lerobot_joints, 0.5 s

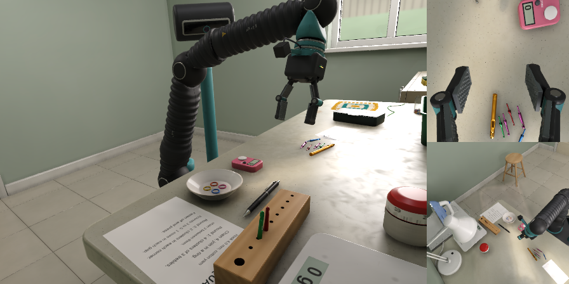R joints -50 12 66 -21 105 -82, 429 315 111, 21 -28 -94, -80 -60 0, 61. Torso joints 97. Camera 991 91 261, -95 7 -32, 10 99 -8
{"j1.pos": -49.7, "j2.pos": 12.3, "j3.pos": 66.4, "j4.pos": -20.5, "j5.pos": 105.0, "j6.pos": -81.7, "grip.pos": 64, "t1.pos": 96.9}

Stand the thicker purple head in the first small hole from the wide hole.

{"j1.pos": -69.4, "j2.pos": 10.9, "j3.pos": 78.2, "j4.pos": -37.6, "j5.pos": 104.4, "j6.pos": -73.6, "grip.pos": 64, "t1.pos": 96.9}
